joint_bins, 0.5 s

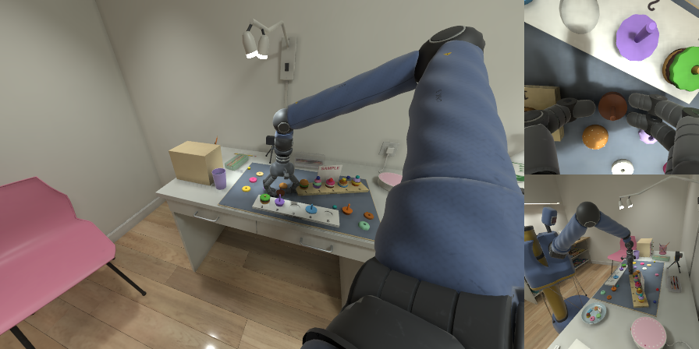R joints -29 123 15 116 -61 17 76, 616 -546 13, 0 0 -100, 54 84 0, 46, tips 0 -35 159, 15 33 160, -15 34 160. Torso joints 445. Base. Head -37 31. Camera 126 -62 534, 68 -52 -52, -60 -80 0

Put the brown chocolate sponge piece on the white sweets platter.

128 128 128 128 128 128 128 60 128 132 128 128 124 128 128 124 128 128 128 128 128 128 128
